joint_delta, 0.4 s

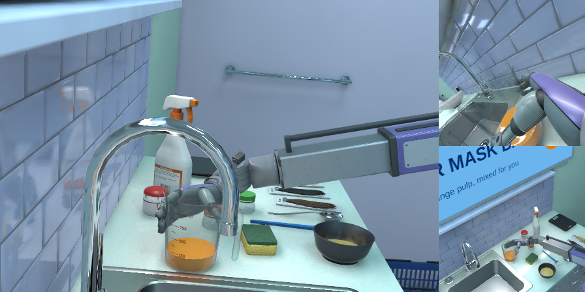R joints -28 76 229 86 -55 -24, 652 546 992, -49 81 -31, 84 54 8, 93, tips 16 -14 120, 21 112 114, 4 104 123, -13 102 120, -28 100 99. Torso joints 703. Camera 158 1519 1436, 40 -88 -25, -90 -44 9

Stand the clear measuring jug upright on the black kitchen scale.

R505516494487495520499t500529503i500485505m500488501r500497501l500500500
